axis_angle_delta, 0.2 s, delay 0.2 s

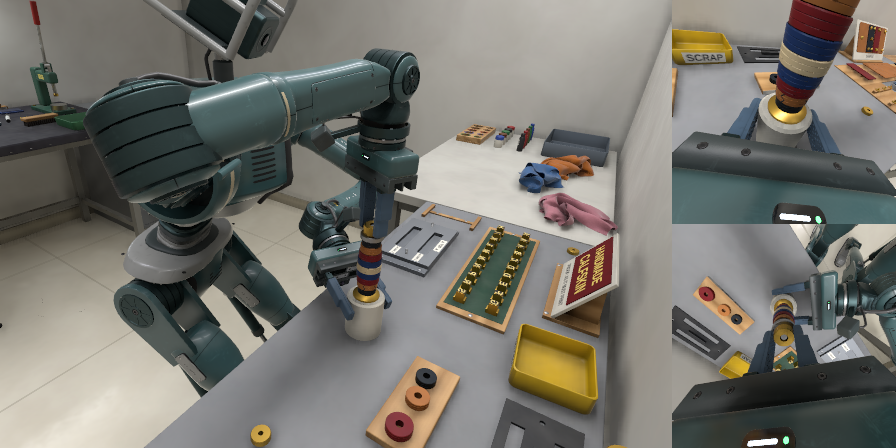R 363 -216 205, 0 1 -100, -66 75 1, 27. L 367 -221 56, 61 -73 -30, -77 -64 1, 61. Base. Camera 412 -758 478, -17 87 -46, 98 22 5

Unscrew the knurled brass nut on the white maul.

right position: 0.0 0.0 0.0; rotation: 0.00 0.00 1.00 52.1; gripper: 0.1
left position: 0.0 0.0 0.0; rotation: 0.87 0.18 -0.46 0.1; gripper: 5.1
